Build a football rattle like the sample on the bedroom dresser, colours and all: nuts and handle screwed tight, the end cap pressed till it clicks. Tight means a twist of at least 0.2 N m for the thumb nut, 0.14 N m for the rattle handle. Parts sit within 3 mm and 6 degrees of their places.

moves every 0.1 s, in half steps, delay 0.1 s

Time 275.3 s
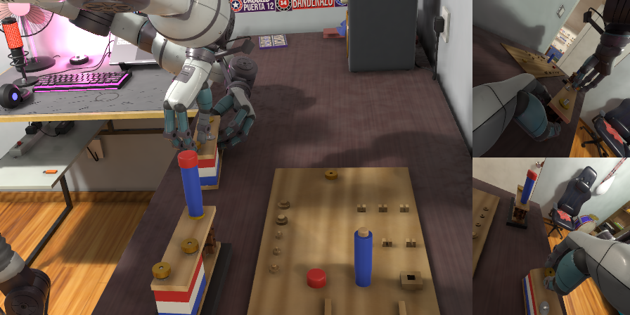C527 R465635525500600501432501426020t521535653i534575655m509575655e453533453 L470653566432538437432498573039t522473653i529415654m506412654e393588646

R502500500500584500500t501512497i499494498m499492497e494520450
R502502498500588502500
R502500500500588500500e489516433 L500500500
R500500500500588500500m500495498
R500500500502588500500e480506420
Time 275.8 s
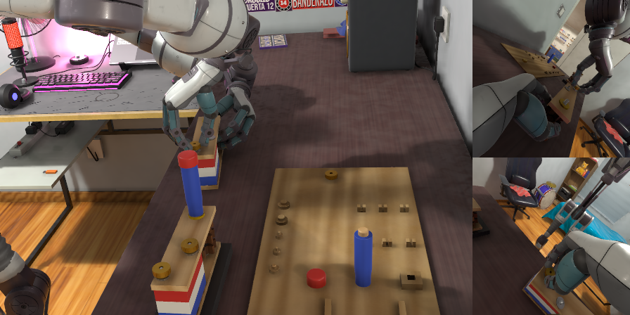C527 R465635525501600500401501485015t521538652i534574654m509573654e451538441 L470653566432538437432498573039t522473653i529415654m506412654e393588646

R500500498502590502500
R500500498502590500500e475500411
R500502498502588500500
R500500498502588500500e471486416
R500500498502588500500
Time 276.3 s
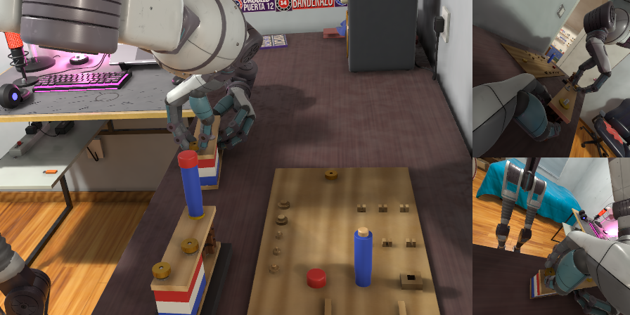C527 R465635525501600498418502557015t520538652i534574654m509573654e446538421 L470653566432538437432498573039t522473653i529415654m506412654e393588646

R500500498502588500500e472466430
R498500498502586500500
R498500498502574500500e486440464
R498500498502562498500
R498500498502554498500t503509498
